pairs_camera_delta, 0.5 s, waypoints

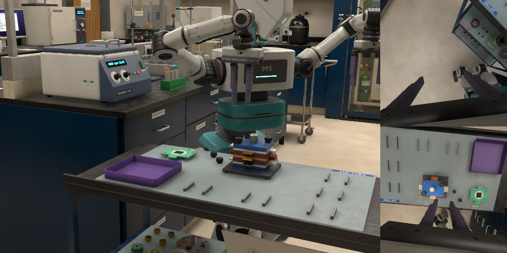R 169 -94 1523, -1 97 25, -88 -12 47, 37. L 713 -180 1854, -1 97 24, -92 9 -39, 128. Base. Camera 521, 1 -97 -24

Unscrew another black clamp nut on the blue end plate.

R: position x=+84 y=+46 z=-25 rotation rx=-0.6 ry=+40.0 rz=+9.8 | L: position x=+0 y=+0 z=-1 rotation rx=+0.0 ry=+0.0 rz=+0.1 | base forward=+0 left=+0 turn_left=+0.0
